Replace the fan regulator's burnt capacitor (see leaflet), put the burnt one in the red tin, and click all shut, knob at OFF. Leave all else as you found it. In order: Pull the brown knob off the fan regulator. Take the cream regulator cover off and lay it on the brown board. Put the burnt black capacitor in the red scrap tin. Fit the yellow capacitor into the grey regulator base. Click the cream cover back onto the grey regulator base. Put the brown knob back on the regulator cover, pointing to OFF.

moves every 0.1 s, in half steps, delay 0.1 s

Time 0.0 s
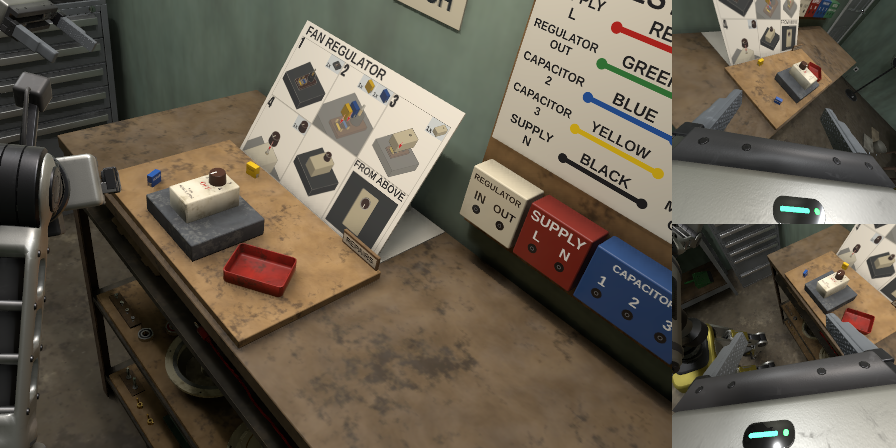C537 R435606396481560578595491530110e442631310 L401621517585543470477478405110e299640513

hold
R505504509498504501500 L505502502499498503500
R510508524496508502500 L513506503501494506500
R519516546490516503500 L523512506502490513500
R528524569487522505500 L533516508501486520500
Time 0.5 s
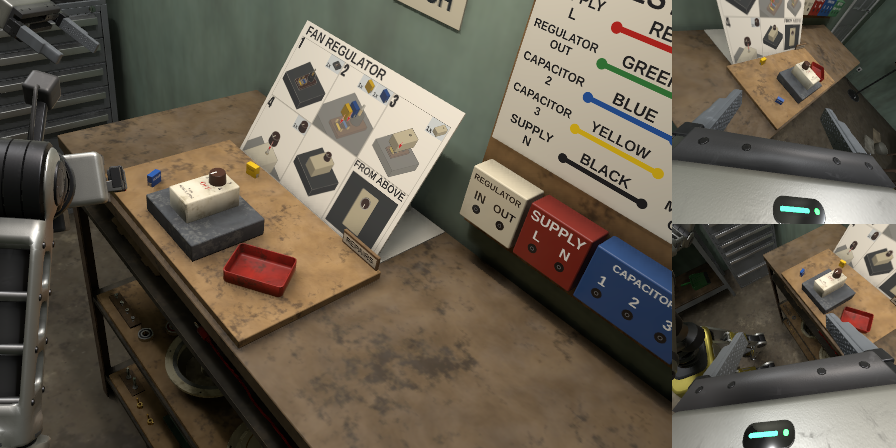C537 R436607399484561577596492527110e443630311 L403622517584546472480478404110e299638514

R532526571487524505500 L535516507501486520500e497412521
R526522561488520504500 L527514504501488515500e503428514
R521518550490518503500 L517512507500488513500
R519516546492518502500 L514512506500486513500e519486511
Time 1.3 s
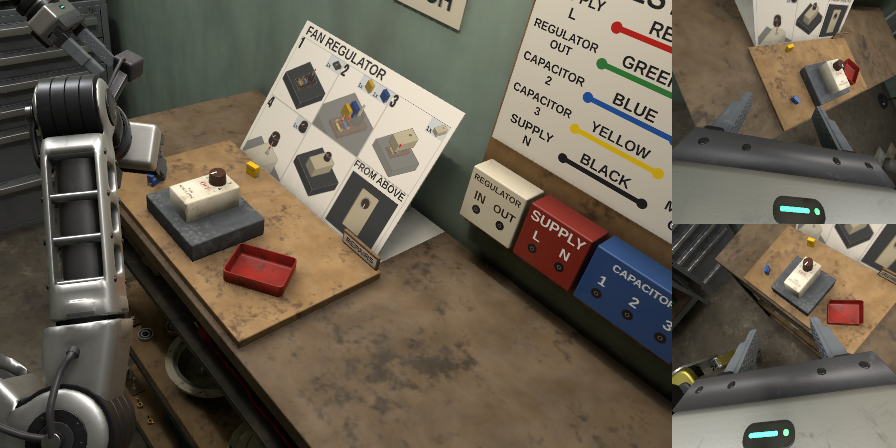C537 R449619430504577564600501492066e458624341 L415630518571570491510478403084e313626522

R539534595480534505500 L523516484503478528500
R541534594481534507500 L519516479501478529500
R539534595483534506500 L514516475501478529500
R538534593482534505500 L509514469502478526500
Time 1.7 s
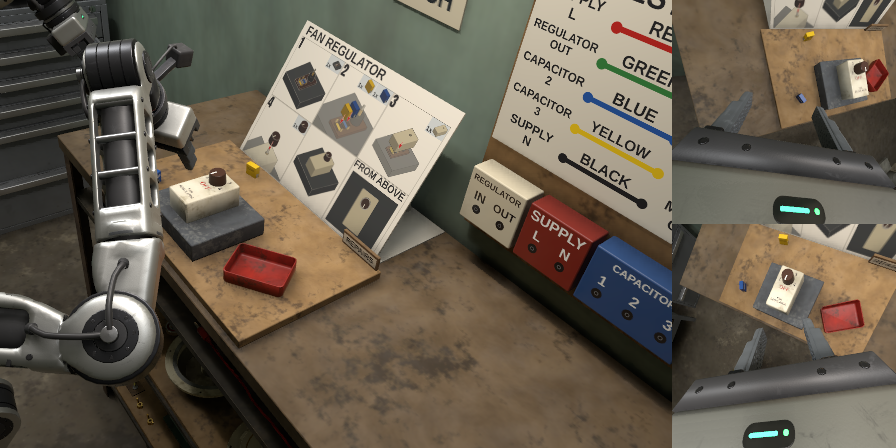C537 R457625447513584552595503470052e459620358 L419633514557582501527483405084e327627524

R536532589482532505500 L501512466502478526500
R534530586482530505500 L497510463501478529500e557478498
R529526571487526505500 L494508461503478528500e553464498
R522520552490520503500 L487506462502480526500e539464498
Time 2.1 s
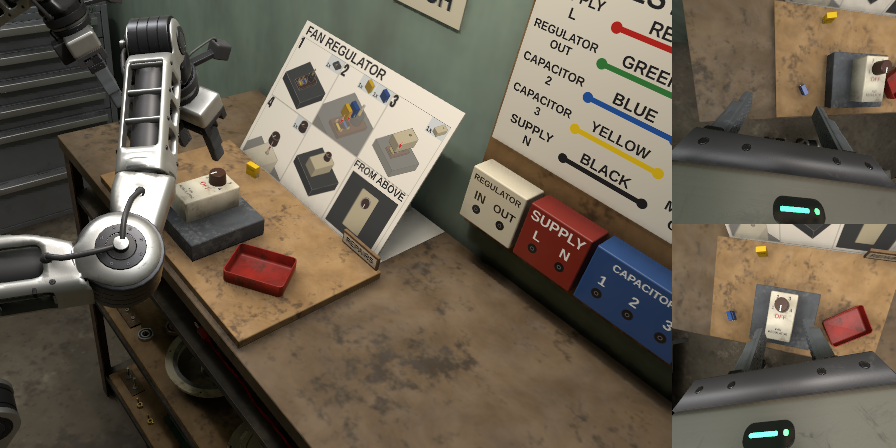C537 R464632466520591536586501449052e455615380 L420635507538592511545492411084e341625523

R513512529495512503500 L486506467501484520500e529470496
R505504513 L490502476500488513500e519478497
L495502485500494509500e513486498
Le504492500
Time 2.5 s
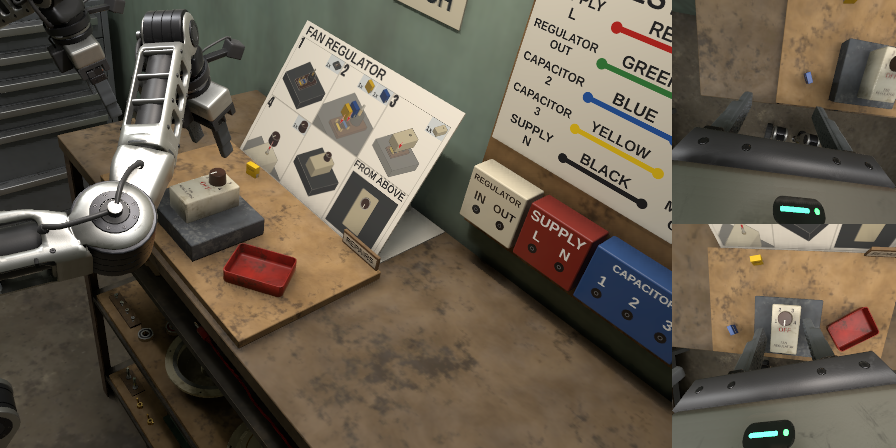C537 R467634472521593531582500443052e452612389 L417636500524596516556500417084e348618523

R500500500
hold
hold
R504514507
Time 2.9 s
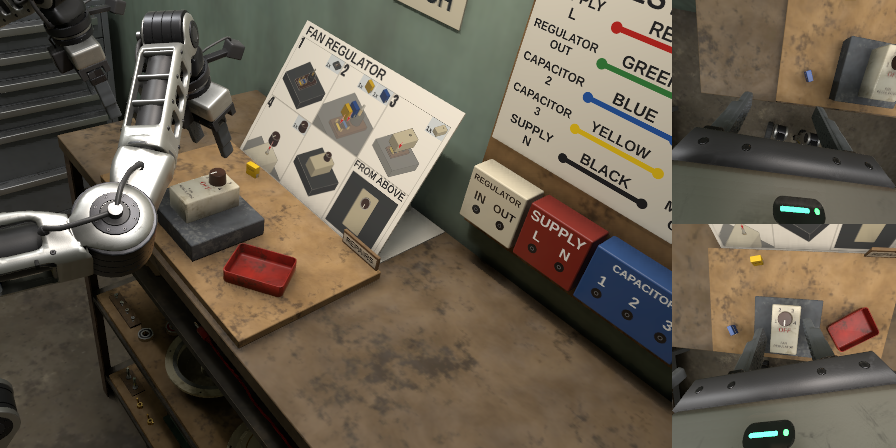C537 R467634472521593531582500443052e452612389 L417636500523596516556500417084e349617523

R506532512
R508552516
R509562513
R506558508
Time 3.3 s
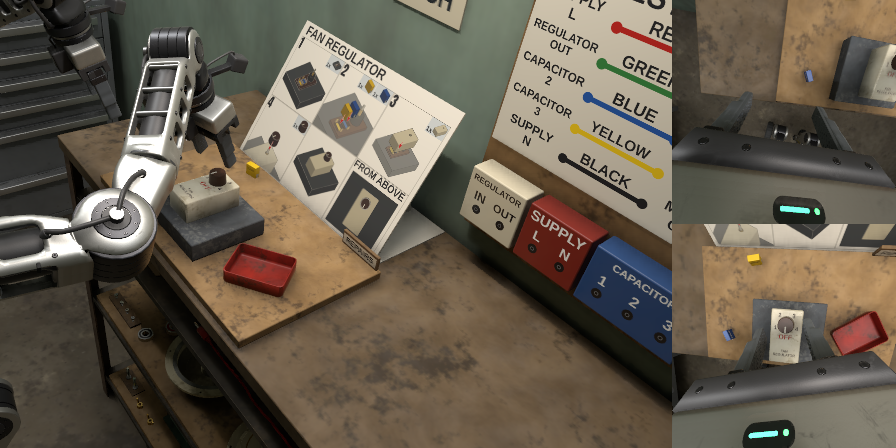C537 R468642474521593531582500443052e451615390 L417636500523596516556500417084e348617523

R501544502
R500530500
R500520500
hold
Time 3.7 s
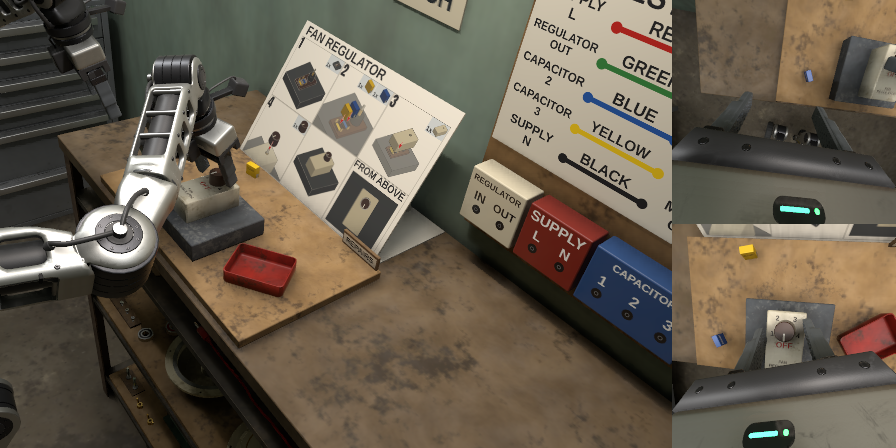C537 R468651475521593531582500443052e451620389 L417636500523596516556500417084e348617523

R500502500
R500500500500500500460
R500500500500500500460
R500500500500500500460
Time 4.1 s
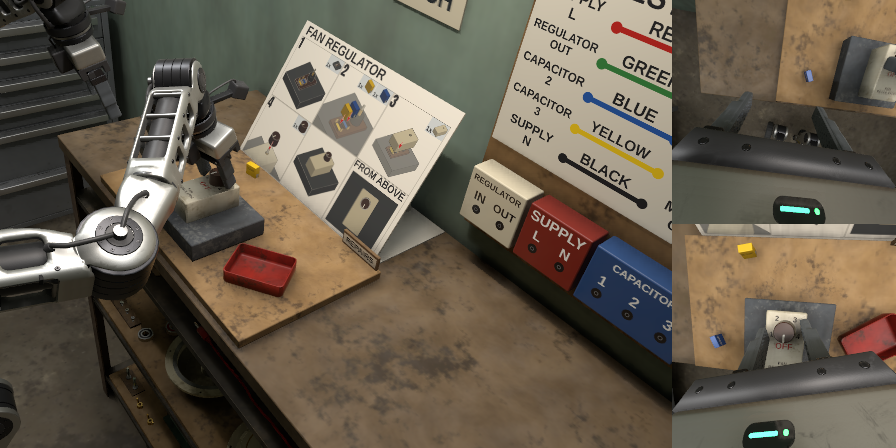C537 R469651475521593531582500443030e451621389 L417636500523596516556500417084e348617523

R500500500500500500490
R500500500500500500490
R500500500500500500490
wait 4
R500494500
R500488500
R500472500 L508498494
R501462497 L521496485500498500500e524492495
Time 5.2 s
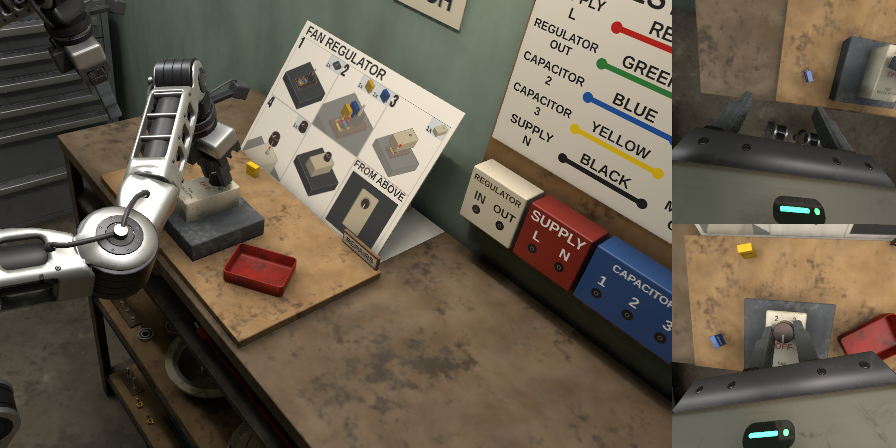C537 R469651475521593531582500443027e451620389 L417636500523596515556500417084e348617523

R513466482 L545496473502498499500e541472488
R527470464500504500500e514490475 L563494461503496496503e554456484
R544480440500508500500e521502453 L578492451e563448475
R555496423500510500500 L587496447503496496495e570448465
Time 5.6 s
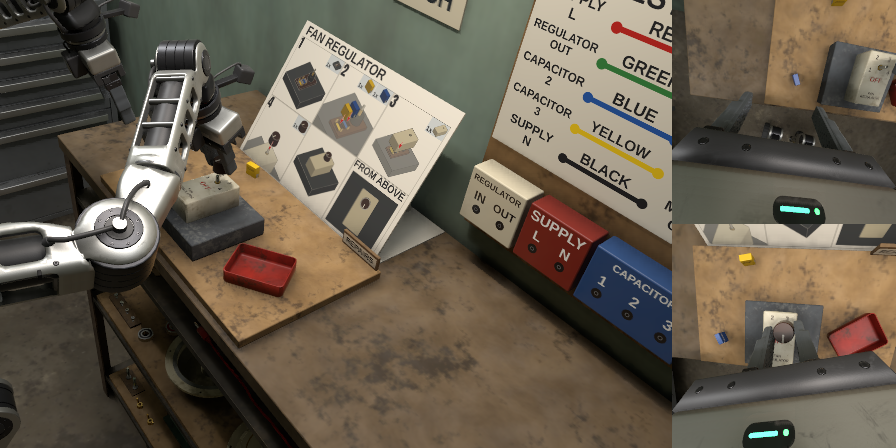C537 R471643471522593531581500442028e452617387 L426635495524596517557500418087e357612520

R564502414500512500500 L593496444503496496500e574458456
R563506412500512500500 L591500445502496495500
R562512415498512501500 L591506445502498495500
R563516417498512501500 L589512446503498496500
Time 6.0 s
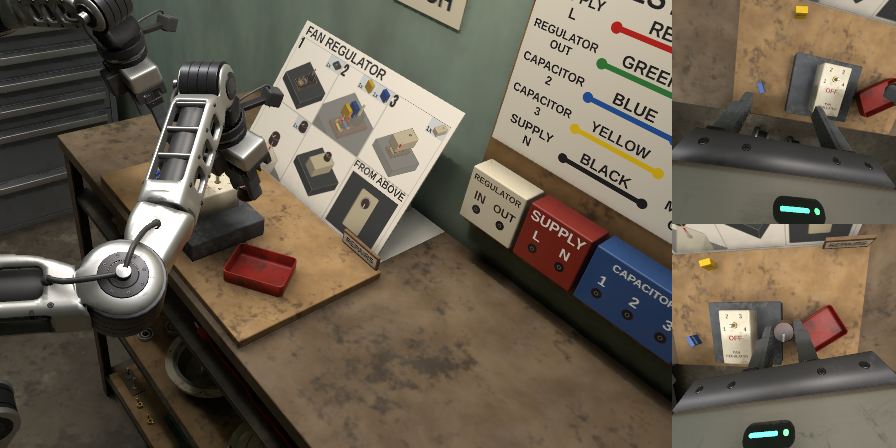C537 R486643451525592529576500434027e458620368 L447635482525595519560500420082e377603507

R562520415500512500500 L580522450503496496500
R562522415500512500500 L567532459502496495500
R561524417500512500500 L543534474
R561526417499512498500 L520530490501498497500
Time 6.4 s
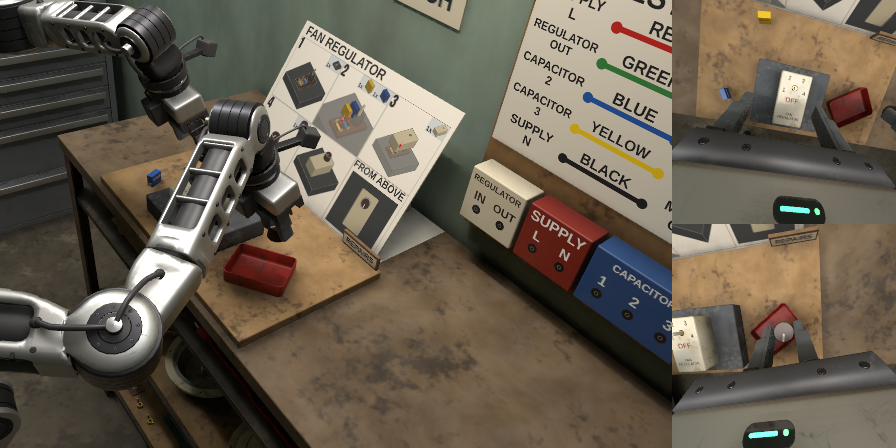C537 R497647435527593527570500429027e459622357 L462639473527594521562500421082e387604498

R559532417499512498500 L506518499
R560534418500512500500
R559540421500512500500
R558546424500514500500
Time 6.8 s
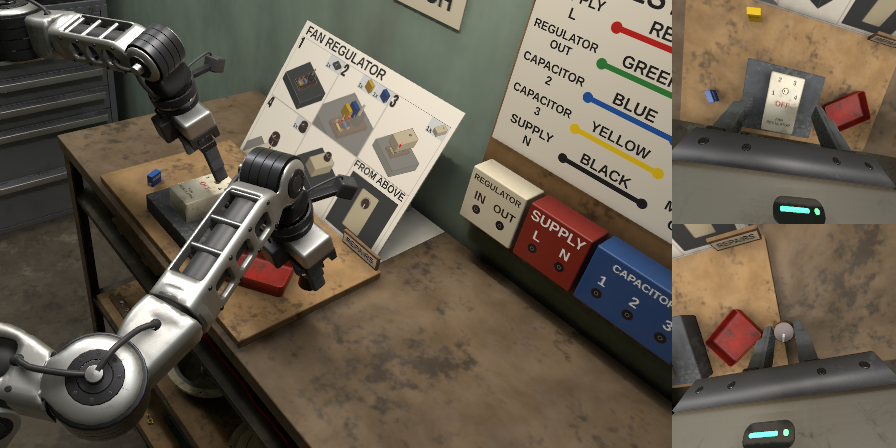C537 R510653417529593524564500423027e458625346 L464643471528594522562500422082e388606496

R550554430500514500500
R544558440500512500500
R529554461499508498500
R514546479499506498500
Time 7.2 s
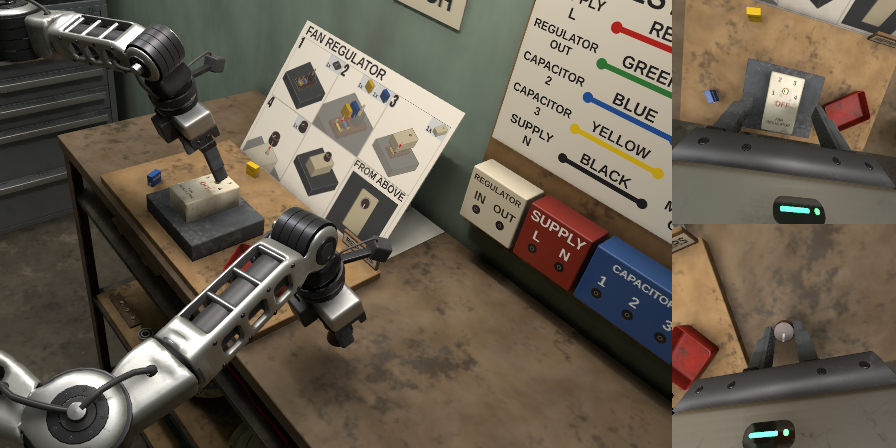C537 R521665402531593521556500417027e456628338 L464643471528594522562500422082e388606496

R504536491
R501524497
R500512500
hold
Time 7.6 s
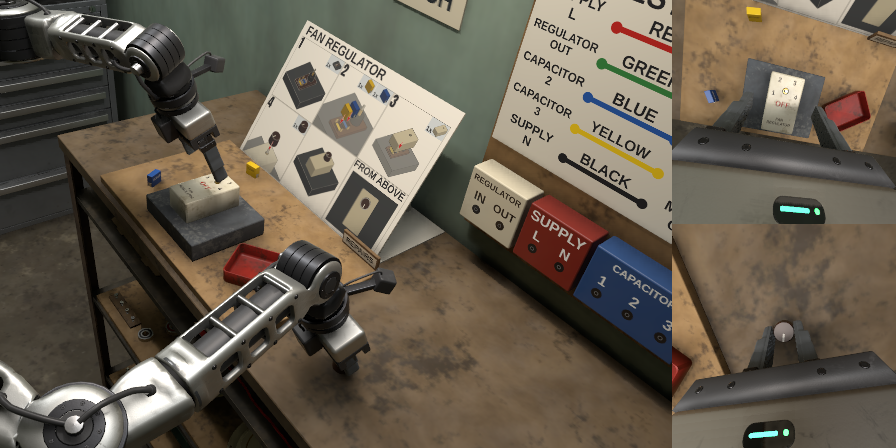C537 R523673399532593520554500416027e455631337 L464643471528594522562500422082e388606496

hold
L501510497
L501522497
L501540497
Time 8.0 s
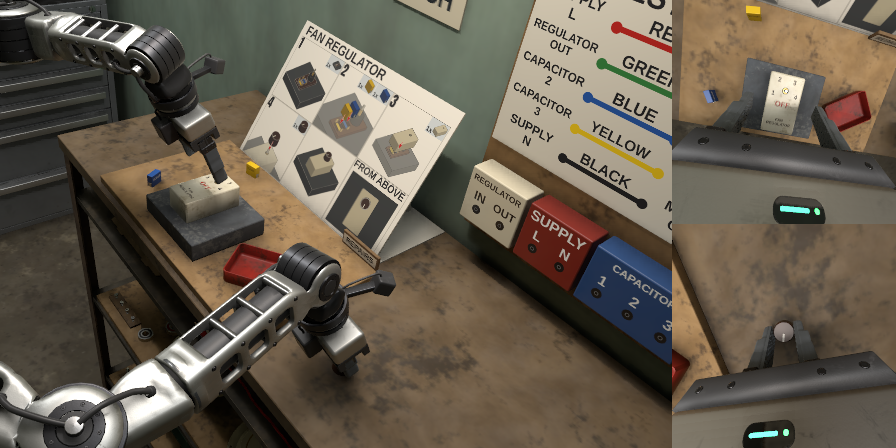C537 R523673399532593520554500416027e455631337 L464644471528594522562500422082e388606496

L499552498
L499556498
L500554500
L500542500
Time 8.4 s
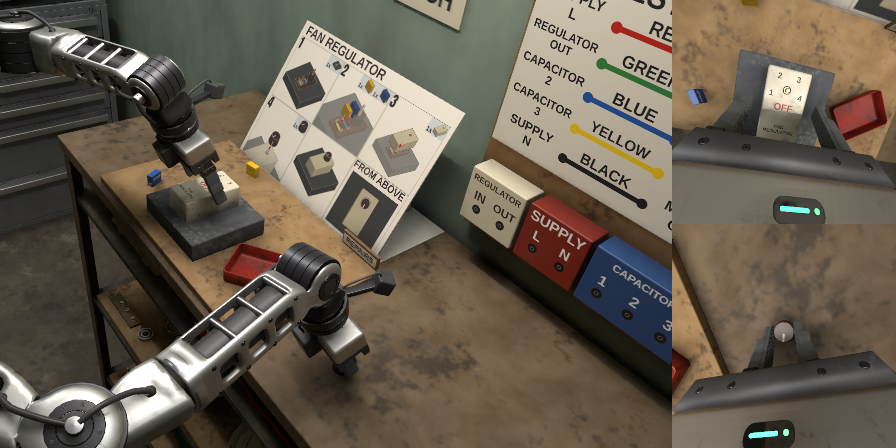C537 R523673399532593520554500416027e455631337 L464655471528594522562500422082e388611497

L500528500
L500512500
hold
L500500500
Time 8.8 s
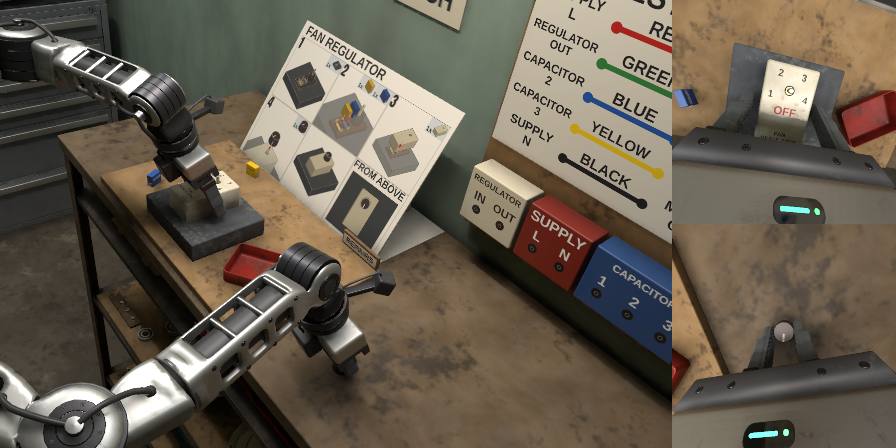C537 R523673399532593520554500416027e455631337 L464660471528594522562500422082e388615497

L500500500500502500460
L500500500500502500460
L498500501500500500460
L500500500500500500490
L500500500500500500490
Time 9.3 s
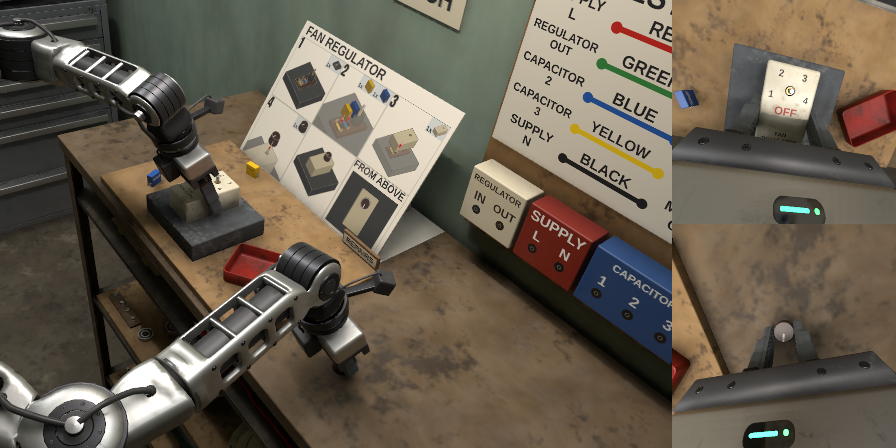C537 R523673399532593520554500416027e455631337 L464660471528594522562500421058e388615497

L500500500500500500490
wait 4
L500494500
L500486500
L499468498
L499452498
L500440500
L498432505
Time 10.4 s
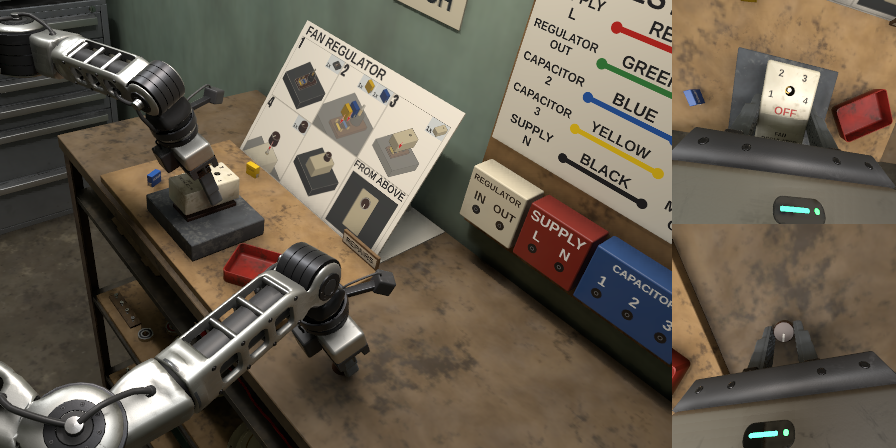C537 R523673399532593520554500416027e455631337 L464654471528593522562500421058e388612497

L493442535
L486460570
L481488595
L478510603
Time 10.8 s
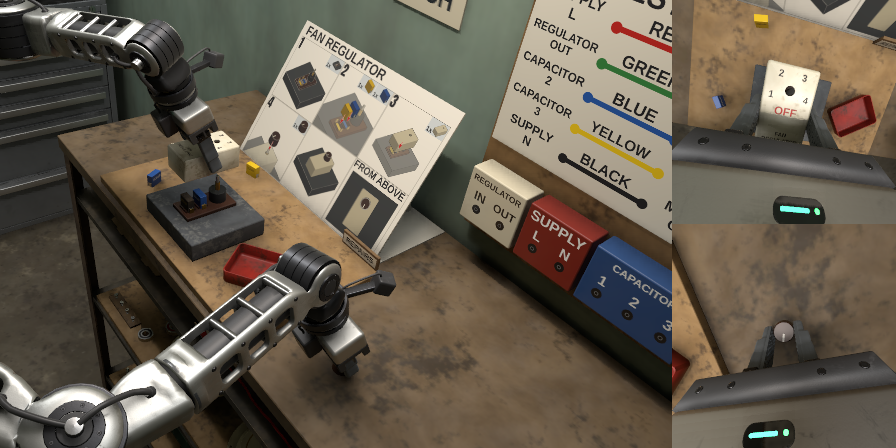C537 R523673399532592520554500416027e455631337 L463643478528594522562500421058e385606500

L477530606
L478540603
L479552596
L481562586
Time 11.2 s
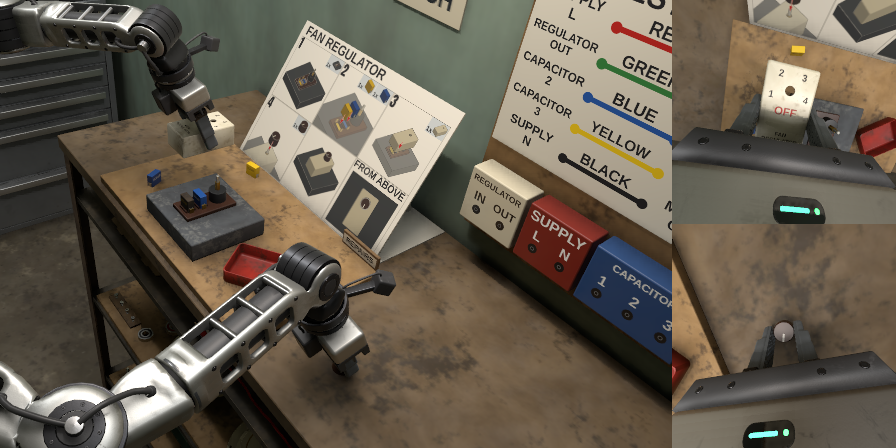C537 R523673399532593520554500416027e455631337 L458648500528594522562500421058e375609510

L487568563
L492568538
L496558515
L498546505
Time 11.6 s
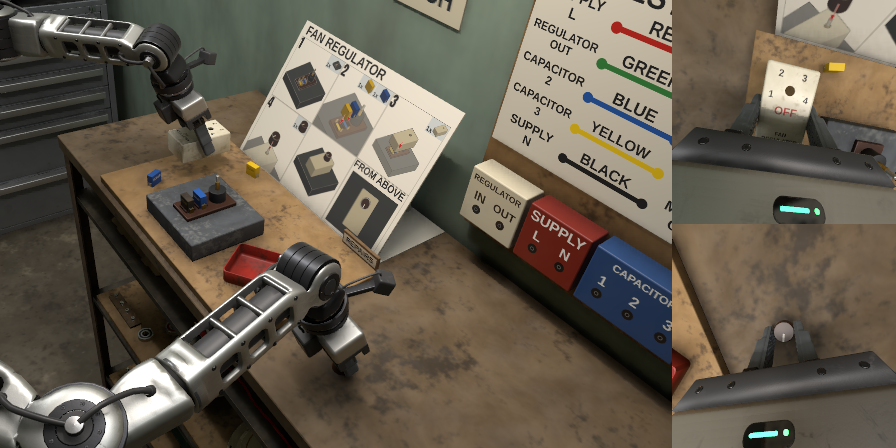C537 R523673399532593520554500416027e455631337 L455662514528594522562500421058e369616514

L500532500
L500522500500500500522
hold
hold
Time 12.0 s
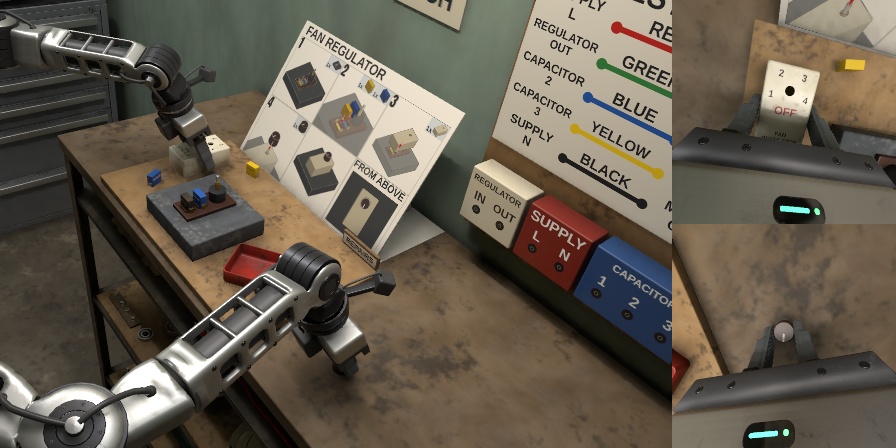C537 R523673399532593520554500416027e455631337 L455669515528593522562500421077e368620514

hold
hold
L500500500
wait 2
L500488500
L500474500
R500500500 L500452500
